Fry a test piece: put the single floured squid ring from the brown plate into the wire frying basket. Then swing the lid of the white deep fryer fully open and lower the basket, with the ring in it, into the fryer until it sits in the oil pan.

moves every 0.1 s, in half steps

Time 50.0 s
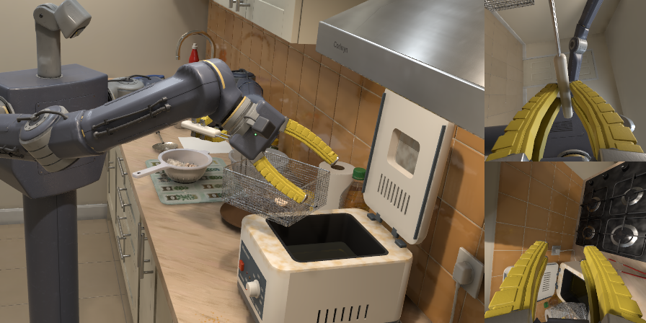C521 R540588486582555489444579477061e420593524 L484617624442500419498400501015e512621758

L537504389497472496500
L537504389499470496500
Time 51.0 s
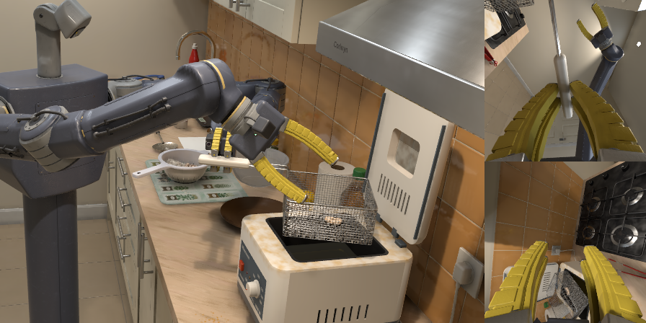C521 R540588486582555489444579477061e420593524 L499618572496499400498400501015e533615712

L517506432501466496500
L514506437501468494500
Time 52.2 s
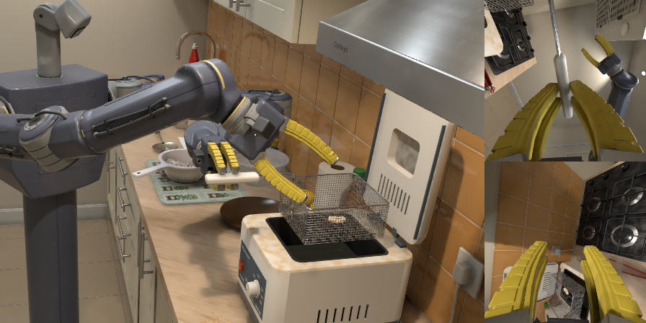C521 R540588486583555489444579477061e420593524 L504620553529500404497400499015e535616682

L500534500
L500552500
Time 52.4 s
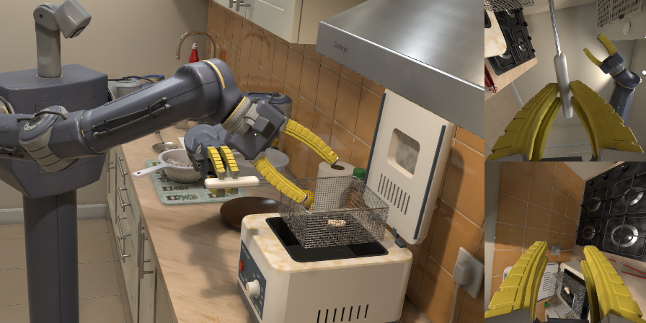C521 R540588486583555489444579477061e420593524 L504623553529500404497400499015e535619682

L500562500
L500570500e498550498
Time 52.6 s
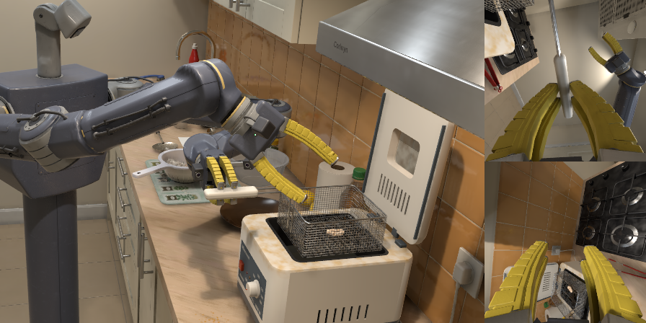C521 R540588486583555489444579477061e420593524 L504630553529500404497400499015e535625682

L500574500501500496500e496550499
L500574500e496552501
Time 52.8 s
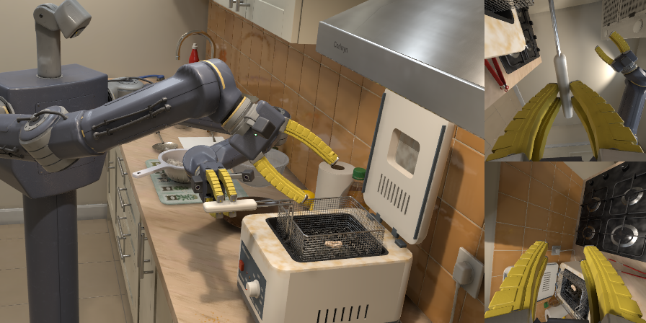C521 R540588486583555489444579477061e420593524 L504638553529500404496400499015e535630682

L500572500e494548501
L498566500504500497500e494538499
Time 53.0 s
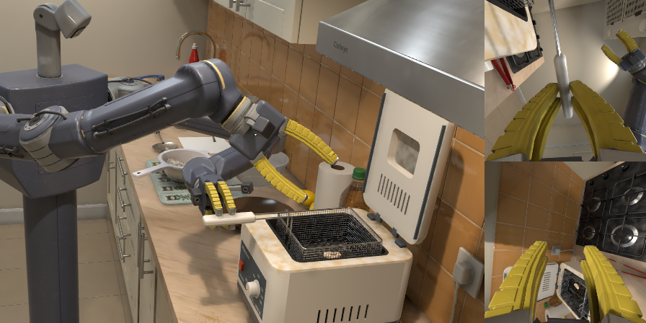C521 R540588486583555489444579477061e420593524 L504646553528500404496400499015e534636682

L498558500506500499500e496526499
L500544500508500499500e498516498
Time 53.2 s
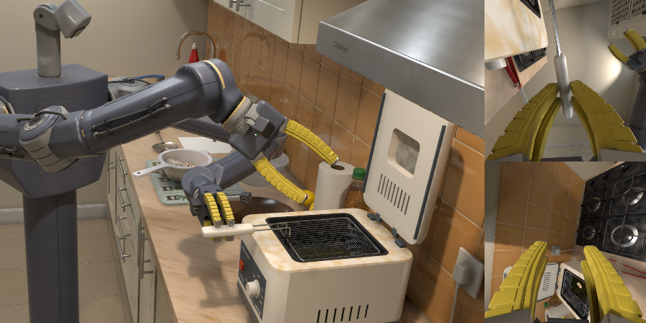C521 R540588486583555489444579477061e420593524 L504653553528502404497400498015e533640682

L500532500508500499500e498508498
L500524500506500499500e500502498
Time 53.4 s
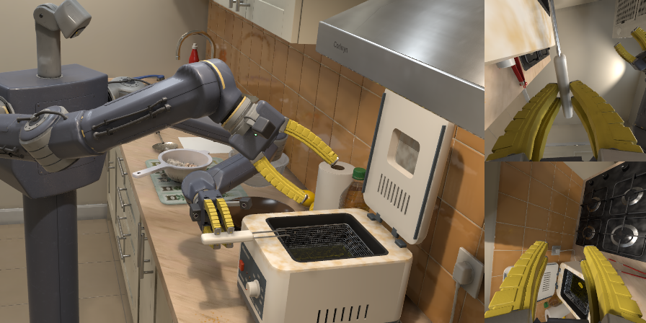C521 R540588486583555489444579477061e420593524 L504657553528504404499400495015e533641682

L500518500506500501500e500498498
L500510500e500496498
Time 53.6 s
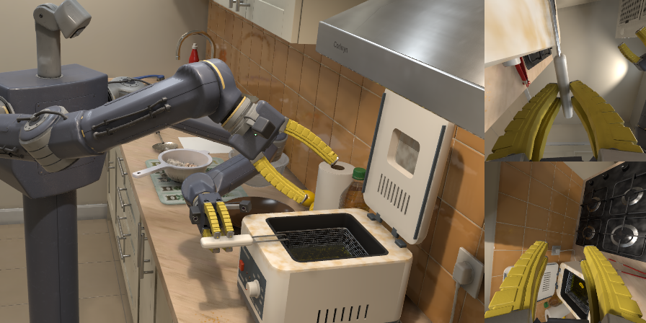C521 R540588486583555489444579477061e420593524 L504659553528506404500400494015e533642682

Le500496498
hold
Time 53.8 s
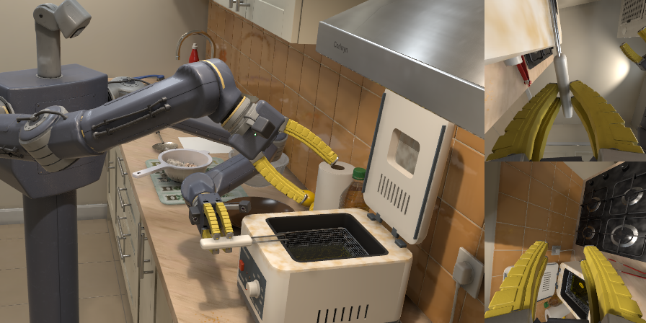C521 R539588486583555489444579477061e420593524 L503659553528507404500400493015e533641682

hold
L502500500500500502533
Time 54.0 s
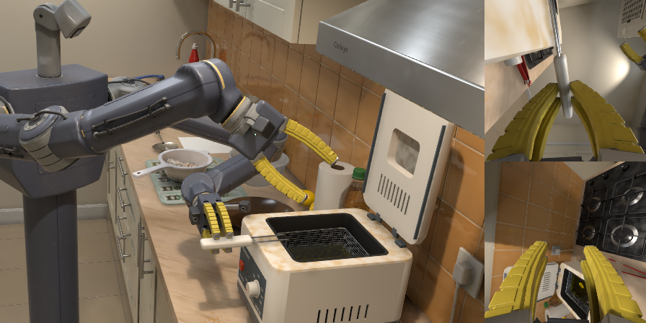C521 R539588486583555489444579477061e420593524 L503659553528507404500400493015e533641682

hold
L502502500
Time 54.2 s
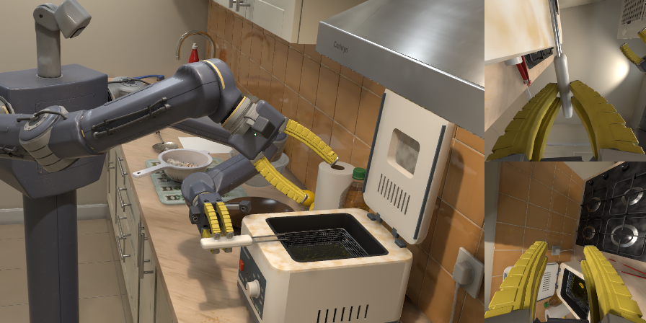C521 R539588486583555489444579477061e420593524 L504659553529507404501400493015e533642682

hold
hold
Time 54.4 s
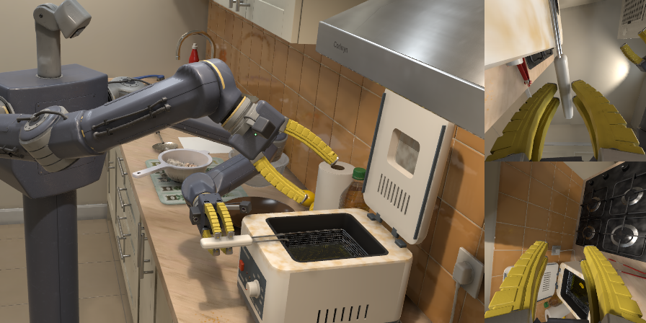C521 R540588486583555489444579477061e420593524 L504659553529507404501400493030e533642682

hold
hold
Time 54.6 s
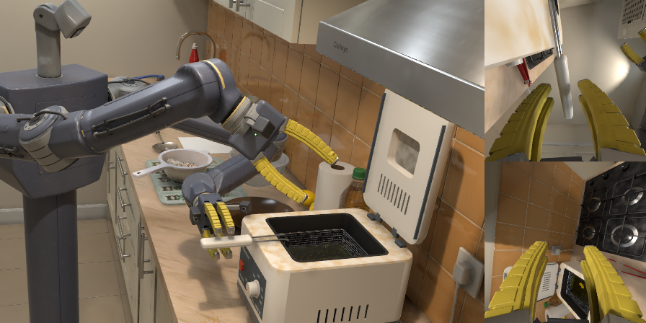C521 R540588486583555489444579477061e420593524 L504659553528507404501400493046e533641682

hold
L497500509
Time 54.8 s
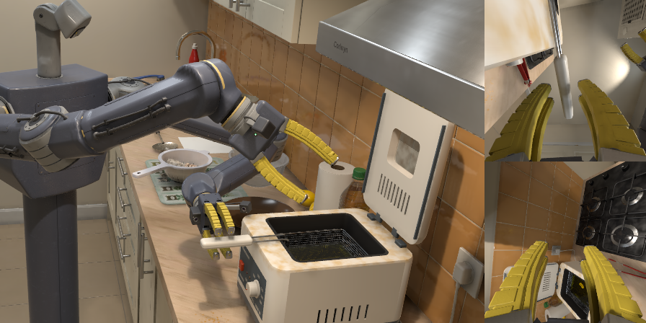C521 R540588486583555489444579477061e420593524 L504659553528507404501400493046e533641682

L492498526
L485494547e502496536
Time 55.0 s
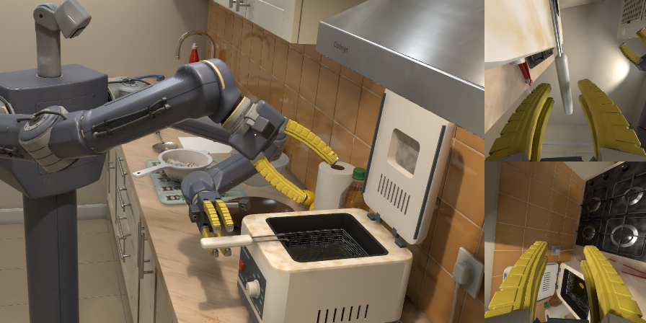C521 R540588486583555489444579477061e420593524 L503659557528507404500400493046e533642684

L480490566e504490548
L478480575507500503513
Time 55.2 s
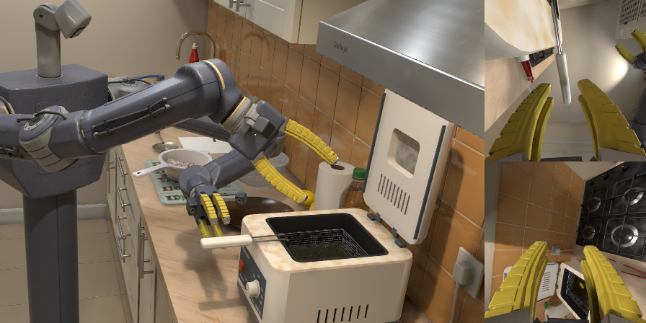C521 R540588486583555489444580477061e420593524 L500658565528508404501400492046e533640689

L478464576515500506500
L480454566519504507500
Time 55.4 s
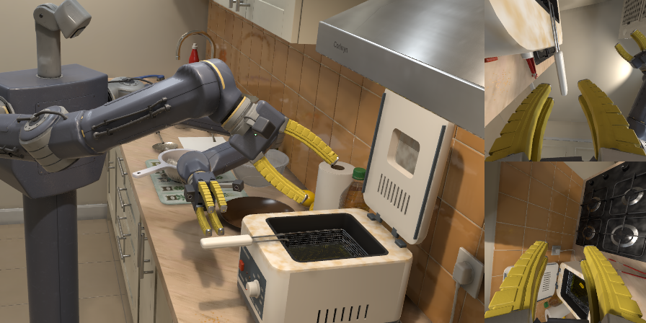C521 R540588486583555489444580477061e420593524 L498653573528515405503401486046e534636695

L484456549519512507500
L487464534520518509500
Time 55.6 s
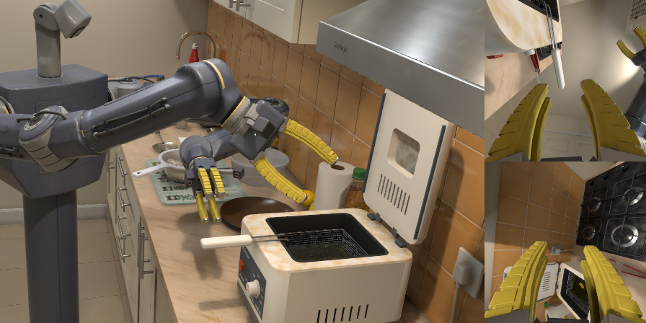C521 R540588486583555489444580477061e420593524 L496649578522522405505402479060e534627701

L490470528520518509500
L491476522515514508500
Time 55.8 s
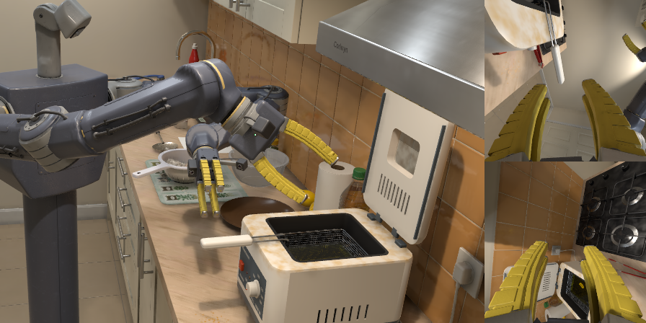C521 R540588486583555489444580477061e420593524 L495646580516529406506404472060e534619707

L494484513511508506500
L497490507509504505500
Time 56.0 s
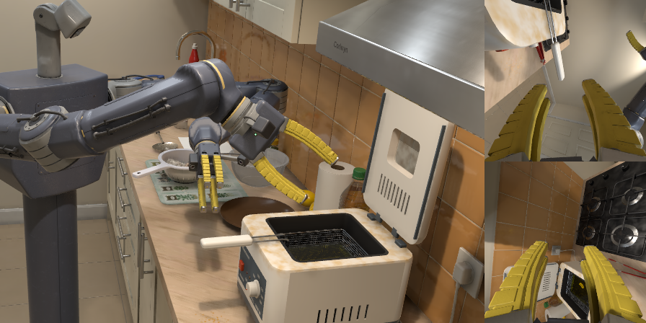C521 R540588486583555489444579477061e420593524 L495644582513532406508405468060e533615709

hold
L500500502
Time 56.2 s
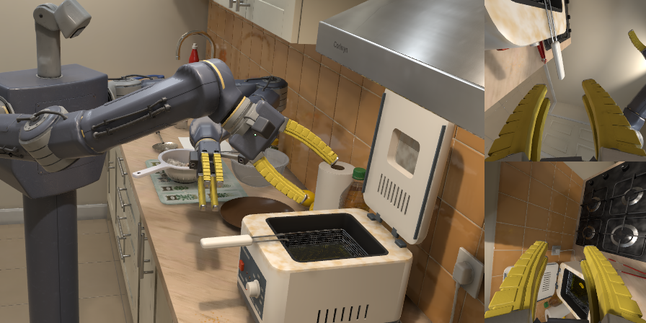C521 R539588486583555489444579477061e420593524 L495644582512534407508406467060e533612709

hold
hold
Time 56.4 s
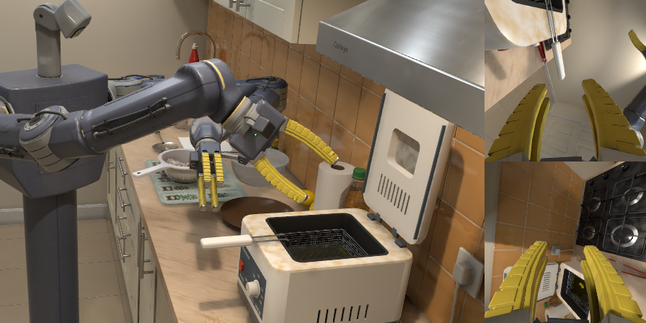C521 R540588486583555489444579477061e420593524 L495644582512534407508406467060e533613710

hold
hold
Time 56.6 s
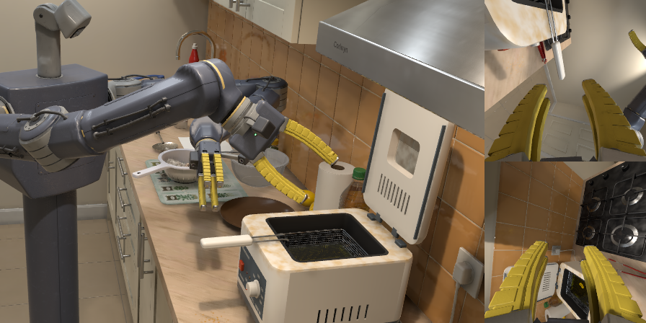C521 R540588486583555489444579477061e420593524 L495644582512534407508406467060e533613710

hold
hold
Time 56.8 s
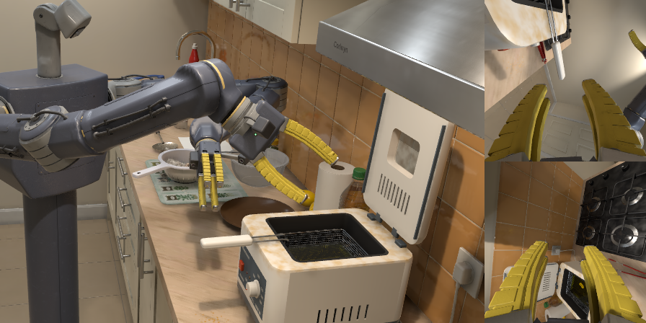C521 R540588486583555489444579477061e420593524 L495644582512534407508406467060e533613710

hold
hold
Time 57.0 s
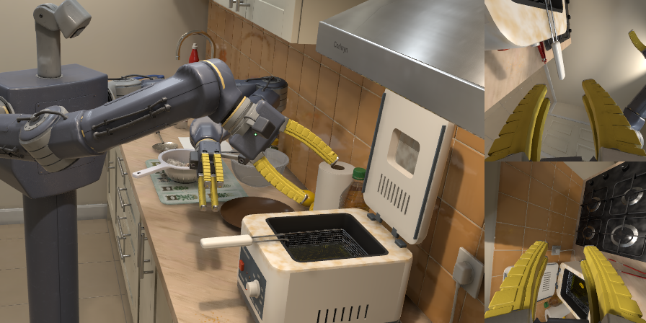C521 R540588486583555489444579477061e420593524 L495644582512534407508406467060e533613710

done
